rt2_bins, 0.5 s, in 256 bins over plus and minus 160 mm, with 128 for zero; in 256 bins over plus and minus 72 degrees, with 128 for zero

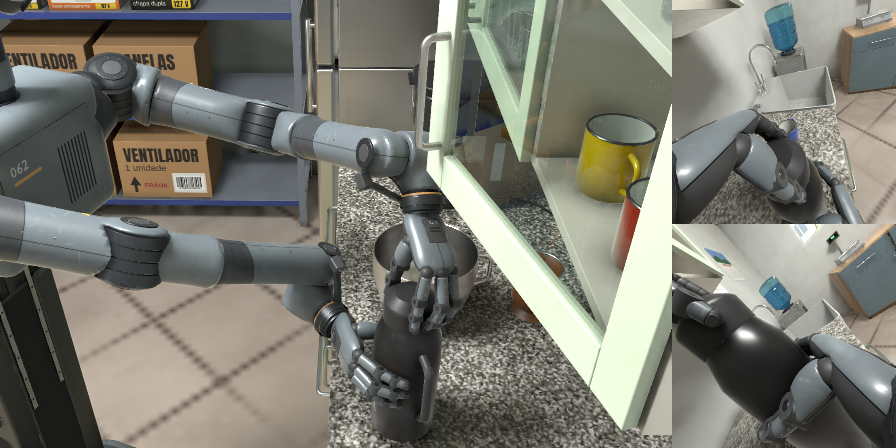R 715 42 139, 98 14 -16, 14 -99 0, 96, tips 17 -11 121, 29 107 122, 6 103 125, -18 106 120. L 710 33 265, -20 -23 -95, -75 66 0, 72, tips 17 -3 125, 28 -92 127, 6 -91 125, -17 -92 121. Camera 912 -745 963, -31 76 -57, 93 37 -1

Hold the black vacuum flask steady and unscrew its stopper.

0 118 124 128 128 128 128 28 128 128 128 128 128 128 128 128 128 128 127 128 118 124 128 128 128 128 103 128 128 128 128 128 128 128 128 128 128 128 128
